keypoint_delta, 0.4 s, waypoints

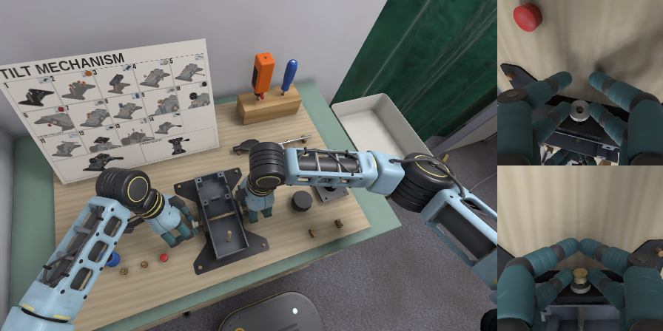R 80 645 234, 0 100 0, 34 0 -94, 0, tips 19 -8 129, 19 7 127, -19 15 130, -19 -15 130. L -85 653 173, 40 91 -8, -34 23 91, 16, tips 19 16 131, 19 -16 131, -19 -17 131, -19 17 131. Base. Camera 692, 9 87 48, 99 -11 0

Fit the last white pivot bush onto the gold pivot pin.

R500500500499500500499500500t500504498i500495498m500486494r500514494 L500500500502499496499501504t500500500i500500500m500517493r500482493 B500500500
